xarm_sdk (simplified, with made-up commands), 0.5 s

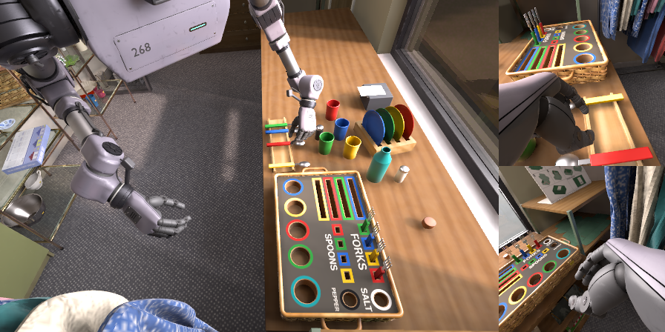R 177 -155 273, 9 72 -69, 96 -25 -14, 26, tips 15 26 125, 22 67 125, 5 67 125, -13 68 122, -33 68 109. L 49 381 90, -26 -38 -89, -90 43 8, 14, tips 15 -26 124, 22 -67 125, 5 -44 74, -11 -40 66, -27 -38 59. Base. Camera 583 -185 851, -54 34 -77, 62 78 -9
right.set_servo_cartesian([176.6, -155.5, 273.1, -168.8, -45.4, 67.3])
right.set_gripper_position(231)
right.move_thumb(15.2, 26.0, 124.5)
right.move_index(22.3, 67.4, 125.3)
right.move_middle(5.0, 66.9, 125.4)
right.move_ring(-12.6, 67.8, 121.8)
right.move_little(-32.5, 68.3, 109.5)
left.set_servo_cartesian([48.9, 380.6, 89.9, 174.8, -26.7, -113.2])
left.set_gripper_position(128)
left.move_thumb(14.8, -25.9, 123.7)
left.move_index(22.2, -66.7, 125.4)
left.move_middle(5.0, -43.9, 73.9)
left.move_ring(-11.3, -40.0, 65.6)
left.move_little(-27.1, -37.8, 59.3)
base.move(0.0, 0.0, 0.0)

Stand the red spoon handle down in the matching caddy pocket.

right.set_servo_cartesian([176.6, -155.7, 273.1, -168.8, -45.4, 67.3])
right.set_gripper_position(229)
right.move_thumb(15.3, 25.6, 124.5)
right.move_index(22.3, 67.2, 125.6)
right.move_middle(5.0, 67.2, 125.4)
right.move_ring(-13.0, 67.7, 121.8)
right.move_little(-32.4, 68.4, 109.4)
left.set_servo_cartesian([2.4, 389.7, 62.5, 172.8, -32.1, -110.1])
left.set_gripper_position(126)
left.move_thumb(14.9, -25.8, 123.7)
left.move_index(22.1, -66.6, 125.3)
left.move_middle(5.0, -43.8, 73.4)
left.move_ring(-11.4, -40.0, 65.7)
left.move_little(-27.1, -37.8, 59.1)
